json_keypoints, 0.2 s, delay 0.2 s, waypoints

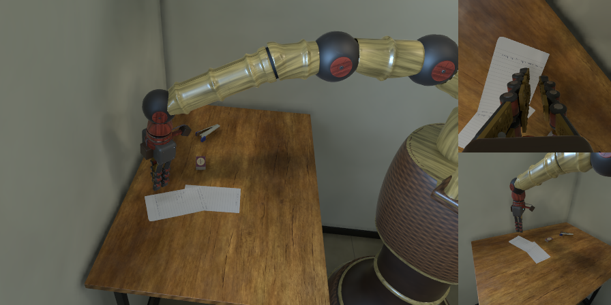R 558 690 92, 18 1 -98, 98 3 18, 14. Camera -174 1039 834, 60 -50 -62, -62 -78 3
{"arm": {"points": [536.4, 688.9, 209.8, 541.1, 689.8, 88.7, 574.3, 690.8, 94.7]}}

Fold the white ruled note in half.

{"arm": {"points": [548.2, 695.9, 195.9, 554.1, 697.1, 74.9, 587.0, 701.7, 81.2]}}
